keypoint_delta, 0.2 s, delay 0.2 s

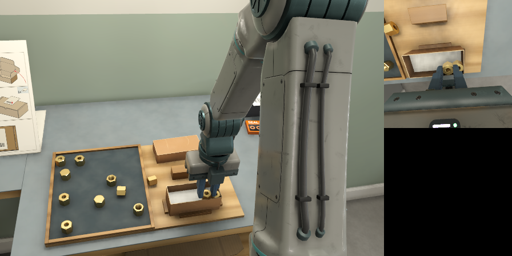R 92 642 526, 0 100 1, 97 0 23, 21. Base. Camera 1509, 6 65 76, 100 -9 0

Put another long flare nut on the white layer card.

R496497499485500496514500503 B500500500
